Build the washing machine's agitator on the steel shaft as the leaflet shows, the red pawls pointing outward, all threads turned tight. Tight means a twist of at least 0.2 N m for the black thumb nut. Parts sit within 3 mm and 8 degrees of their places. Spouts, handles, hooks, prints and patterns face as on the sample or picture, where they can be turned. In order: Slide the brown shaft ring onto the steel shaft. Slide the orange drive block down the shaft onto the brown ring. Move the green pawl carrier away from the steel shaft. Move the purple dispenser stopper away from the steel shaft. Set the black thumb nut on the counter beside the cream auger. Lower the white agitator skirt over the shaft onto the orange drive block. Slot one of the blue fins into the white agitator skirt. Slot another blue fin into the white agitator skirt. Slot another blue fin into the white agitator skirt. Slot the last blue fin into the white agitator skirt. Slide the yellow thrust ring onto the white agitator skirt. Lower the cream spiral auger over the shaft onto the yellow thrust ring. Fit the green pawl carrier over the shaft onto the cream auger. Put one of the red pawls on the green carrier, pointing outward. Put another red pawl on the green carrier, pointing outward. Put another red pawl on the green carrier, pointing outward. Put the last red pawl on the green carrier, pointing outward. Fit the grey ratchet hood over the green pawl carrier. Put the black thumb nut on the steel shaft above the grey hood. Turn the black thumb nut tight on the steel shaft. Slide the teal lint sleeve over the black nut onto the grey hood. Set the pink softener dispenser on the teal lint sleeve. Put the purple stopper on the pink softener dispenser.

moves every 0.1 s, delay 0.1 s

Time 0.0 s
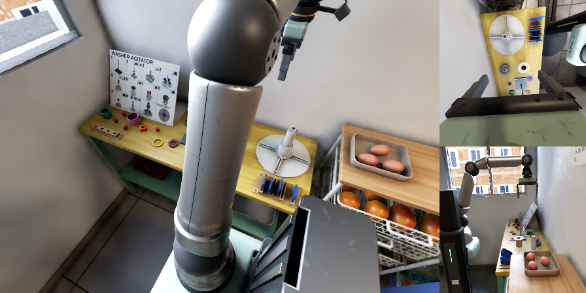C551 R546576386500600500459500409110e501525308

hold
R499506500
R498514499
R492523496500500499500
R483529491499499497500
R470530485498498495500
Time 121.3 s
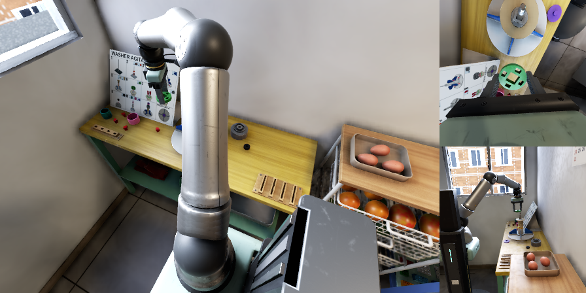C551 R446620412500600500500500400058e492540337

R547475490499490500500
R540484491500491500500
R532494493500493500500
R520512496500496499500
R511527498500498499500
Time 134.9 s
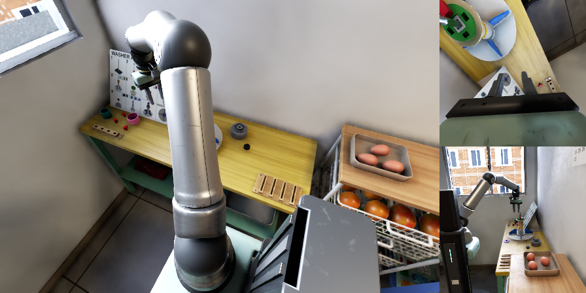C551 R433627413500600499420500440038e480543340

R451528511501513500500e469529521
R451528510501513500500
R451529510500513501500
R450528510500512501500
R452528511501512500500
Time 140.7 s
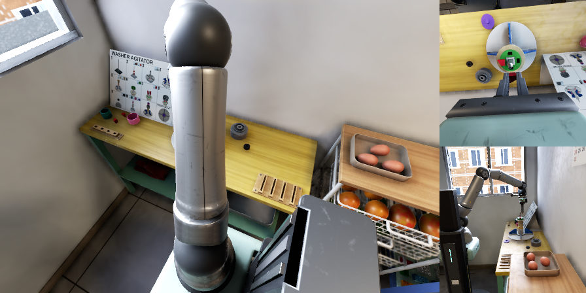C551 R474621411500600499409500541015e490533327

R500509500
hold
hold
hold
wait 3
R500504500499500500500e504502503
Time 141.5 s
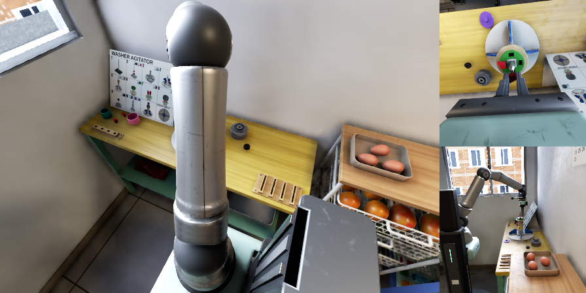C551 R474624411500600500409500541015e490534328

R500509500
R501510500
R500508500
R500505500
hold
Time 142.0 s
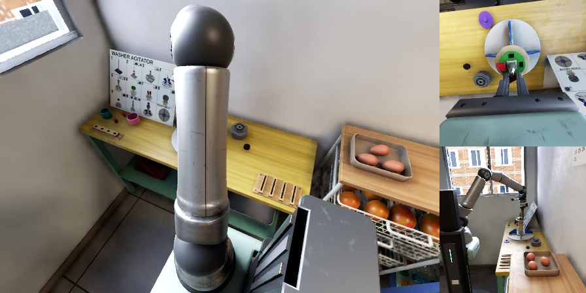C551 R474628411500600499409500541015e491535330

hold
hold
R500504500
R500507500
R500506500
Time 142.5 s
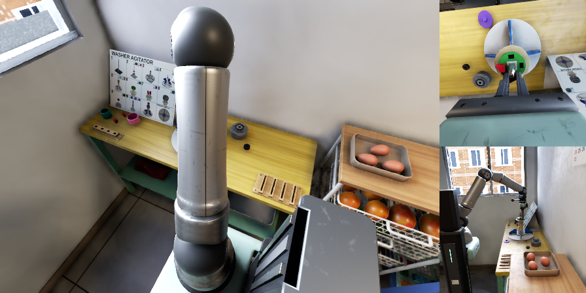C551 R474629411500600499409500541015e491535330

hold
hold
R500501500499500499510
R500500500499500499509
R500500500500500500500
hold
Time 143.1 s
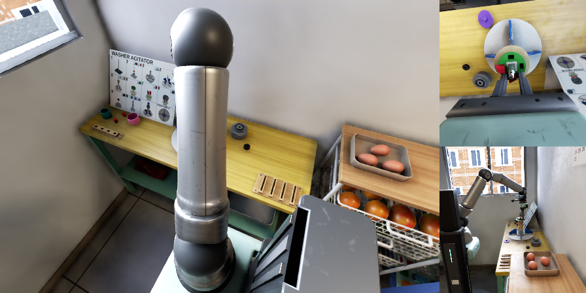C551 R474630411500600498409501541024e491536331

hold
hold
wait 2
R500491500
R499481500
R494472501501497500500
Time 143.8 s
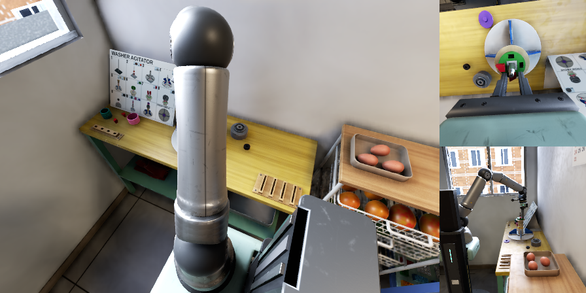C551 R474627411500600498409501541024e491535330

R488470504502493499500
R478478506504488498500
R467492509506484498500
R456507512507482499500
R450517513507481499500e488509513
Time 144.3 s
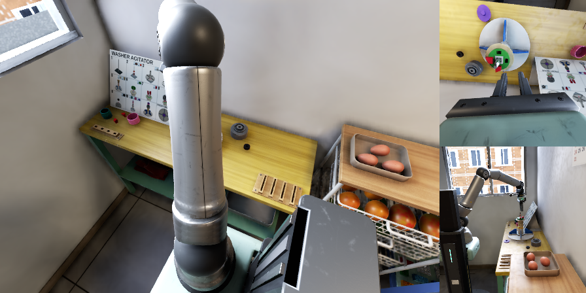C551 R459618415502600507402500518024e485534329

R447521514508480499500
R446522514508480500514
R445522514508480501500
R445522514508480502500
R445522514508480502500
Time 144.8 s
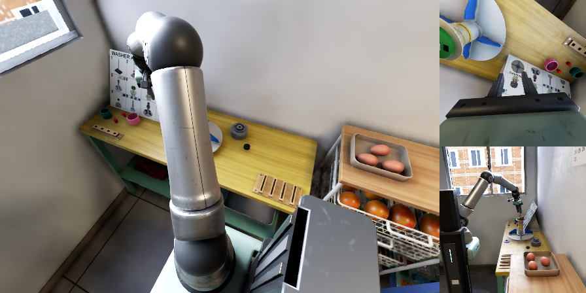C551 R430630423496598521402501480038e476542338

R444522514508480503500
R444522513507480504500e484524521
R444521513507480504500e485527522
R445522514507480504500
R444522513507480505500
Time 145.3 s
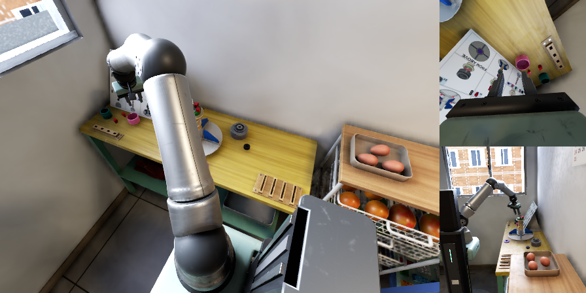C551 R402641430482594529415500448038e468552347

R444521513506480506500
R444521512506481506500
R447523511505483505500
R453525510504485505500
R467529508503490504500
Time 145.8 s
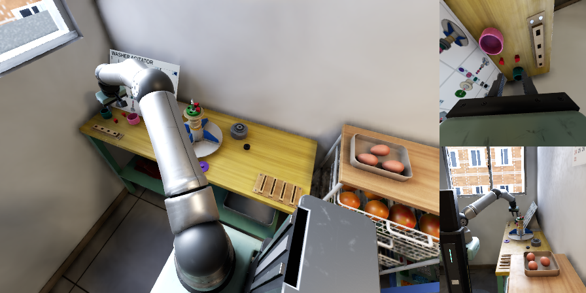C551 R369655437462588528441500420038e454579359

R481531505502495502500
R492525502501498501500
R498517501
R501508501
hold
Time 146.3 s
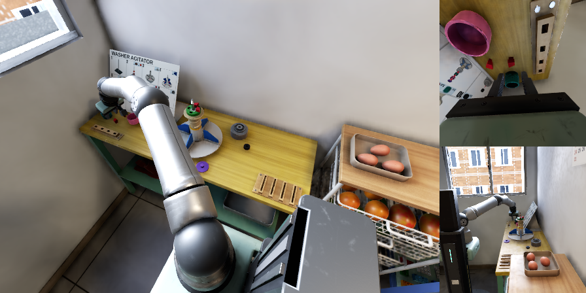C551 R364666439459587528444500417038e450589361

hold
hold
R500509500500499500500
R501517501
R501519501
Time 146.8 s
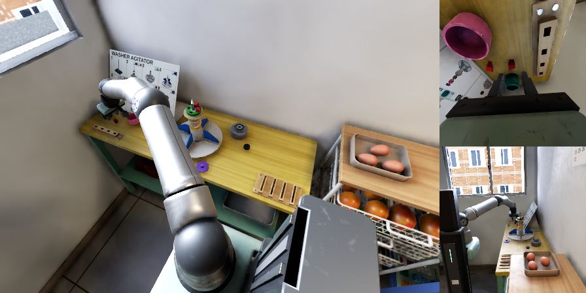C551 R364669439458587528445500416038e450590362

R501515500
R500509500
hold
hold
R500500500500500500472
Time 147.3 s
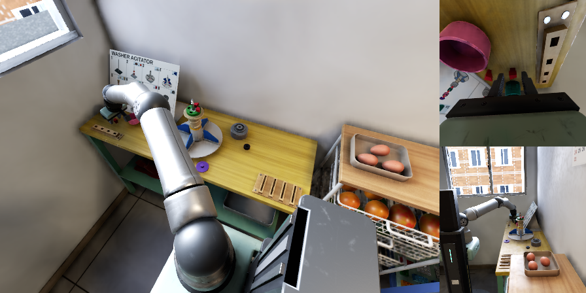C551 R365674439458587528445500416038e450594362

hold
hold
hold
hold
R500500500500500500494
R500500500500500500504
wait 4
R500491500
R502482499
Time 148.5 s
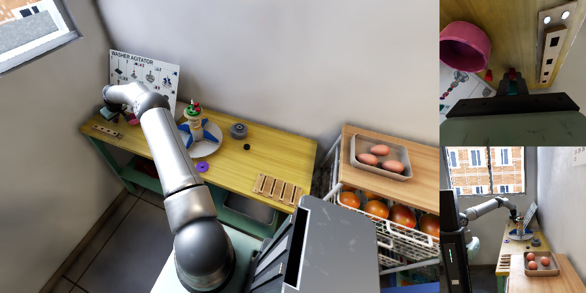C551 R365673439458587528445500416015e450593362

R508473497e514480500
R517469495500499500500e522472501
R531468492500498500500
R542471488499498500500
R548474487499498500500
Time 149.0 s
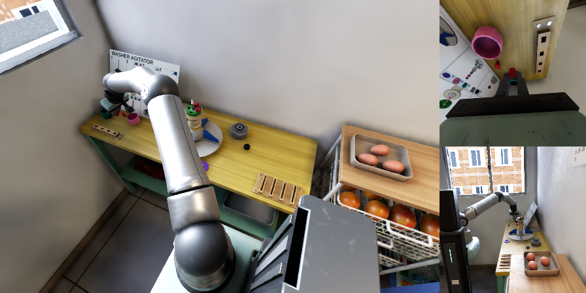C551 R375659436458586527446501416015e459580362

R549476486499498500500
R549476486499497500500
R550476486500497500500
R550476486500498500500
R550475485499498500500
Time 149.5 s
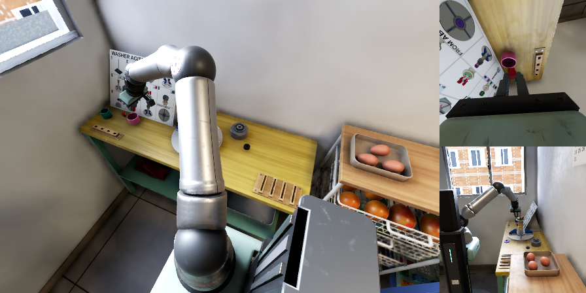C551 R404644427456586526450501413015e488556353

R550476486499497500500e545480480
R550476486e544483479
R550475486499498500500
R550475486499497500500
R550476487500497500500
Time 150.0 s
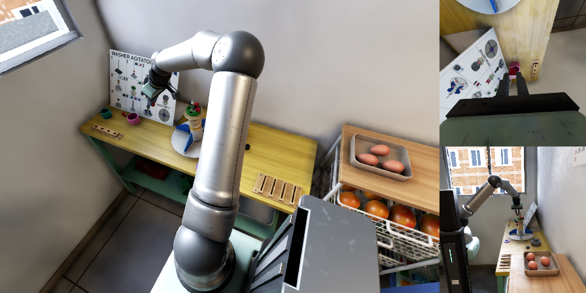C551 R432630419456587523454500411015e511546340

R549476486500497500500
R549476486
R548476487499498500500
R542481489e527497475
R535488491500498501500e523500481
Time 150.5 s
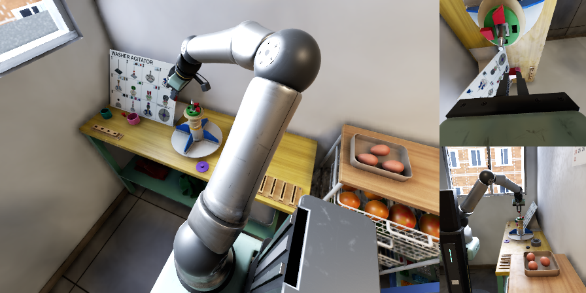C551 R458617411455587522457500410015e527541323

R525502494e516502489
R516513496e511505497
R508516498
R503513499
R500508500
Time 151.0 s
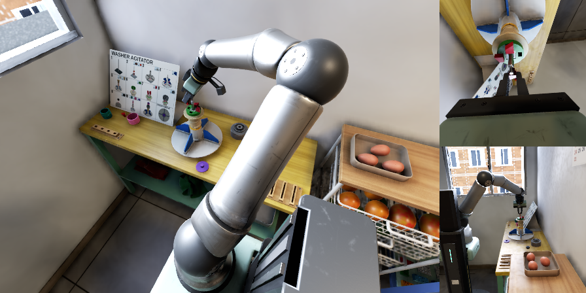C551 R466622409454586521459500409015e532542321

hold
hold
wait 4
R500503500499500500500
R500506501
R500507501
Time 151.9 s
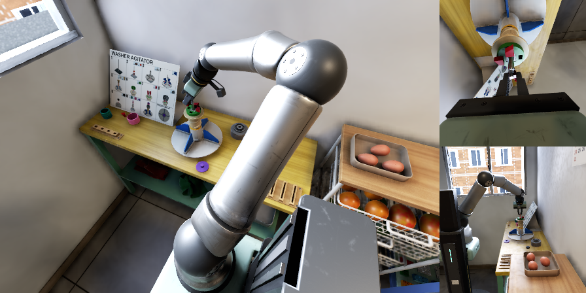C551 R466623409454586521459500409015e533543321

R500506500
R500506500
R500505500
hold
R500501500
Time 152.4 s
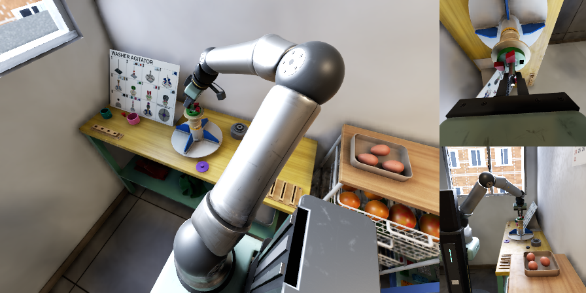C551 R466627409454586520459499409015e533544323

hold
hold
R500504500
R500507500
R500506500
hold
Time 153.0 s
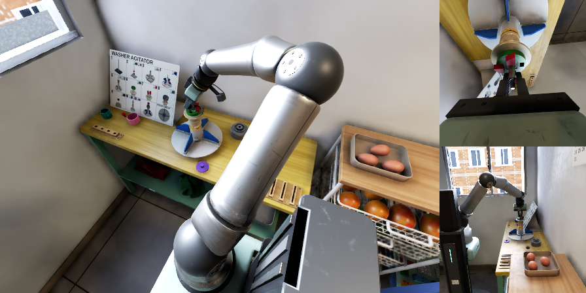C551 R466629409454586520459499409015e533544323

hold
R500501500499500499510
R500500500499500499509
hold
hold
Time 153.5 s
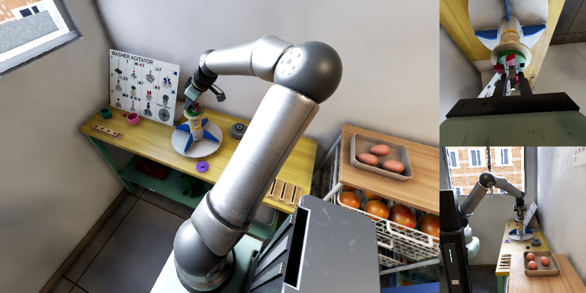C551 R466629409455587520459499409024e533544323

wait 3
R500491500
R499482500
R493478503
R485481507500501500500
R473493511500503501500
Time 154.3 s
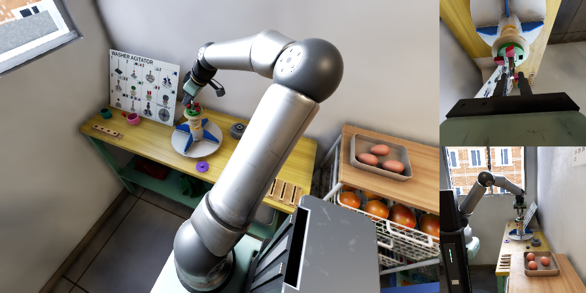C551 R464621410455587520458499409024e529542322

R464506515500504500500
R456516520500504500500
R450520522501505500500e469511533
R448521522501505500500
R447521522500505500515
